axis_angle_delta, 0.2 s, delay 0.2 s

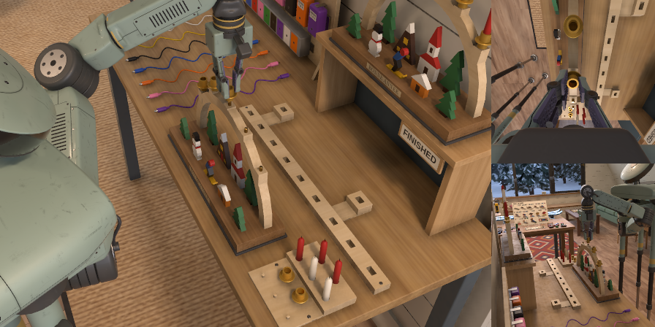R 694 94 291, 0 0 -100, 92 -38 0, 18. Base. Camera -19 -601 1004, 54 49 -69, 68 -74 1

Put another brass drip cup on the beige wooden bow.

position: 0.0 0.0 -0.3; rotation: -0.01 -0.98 -0.18 0.1; gripper: 0.0
